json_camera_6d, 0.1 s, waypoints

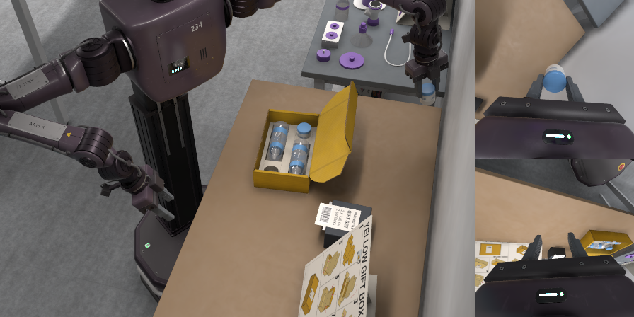R -180 125 1595, 53 52 67, -9 -75 65, 53. L 561 -203 1818, 25 65 72, 91 -41 6, 43. Base. Camera 1456, -6 -67 -74
{"right": {"position": [-0.180, 0.125, 1.595], "rotation": [-0.846, 0.403, 0.350, -0.089, -0.753, 0.652], "gripper": 0.053}, "left": {"position": [0.561, -0.203, 1.818], "rotation": [-0.339, -0.640, 0.689, 0.908, -0.414, 0.063], "gripper": 0.043}, "base": [0.000, 0.000, 0.000]}

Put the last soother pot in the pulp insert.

{"right": {"position": [-0.181, 0.125, 1.595], "rotation": [-0.844, 0.407, 0.348, -0.093, -0.751, 0.654], "gripper": 0.053}, "left": {"position": [0.556, -0.208, 1.799], "rotation": [-0.339, -0.633, 0.696, 0.902, -0.430, 0.048], "gripper": 0.036}, "base": [0.000, 0.000, -0.001]}
